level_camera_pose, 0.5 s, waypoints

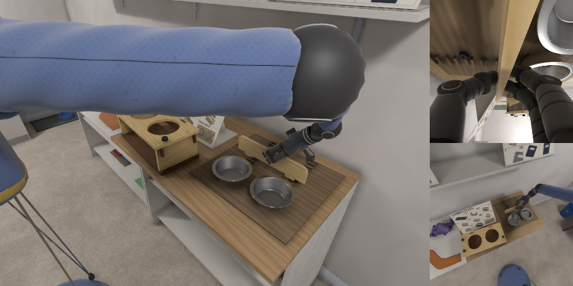R 222 576 777, -49 75 46, -70 -1 -72, 4, tips 0 -15 176, 15 12 178, -15 11 178. Base. Camera 685, 0 56 83, 100 0 0
R555644444451575546430499428004t500500500i500500500m500500500 B500500500

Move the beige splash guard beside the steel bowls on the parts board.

R555648444451575545430499428000t500522488i500481491m500481491
